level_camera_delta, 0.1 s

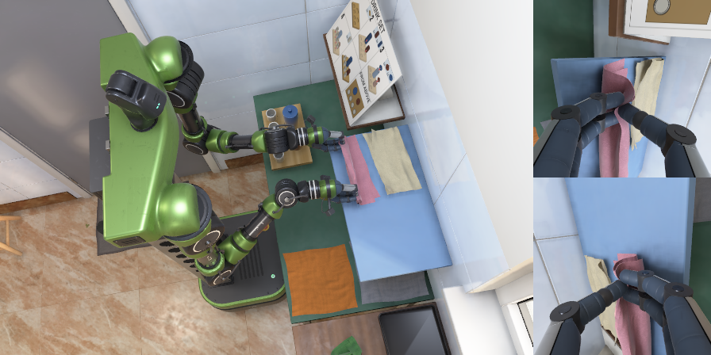R 101 1420 527, 75 65 7, -65 76 -6, 0, tips 0 -3 141, 12 6 144, -12 7 144. L 70 1421 718, 75 66 10, 65 -75 8, 0, tips 0 4 141, 12 -6 144, -12 -7 145. Base. Camera 1825, -12 91 39, 99 13 0

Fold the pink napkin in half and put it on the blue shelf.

R521465503500500503500t500514492i500486493m500486493 L520465502499500503500t500486492i500514493m500515493 B500500500
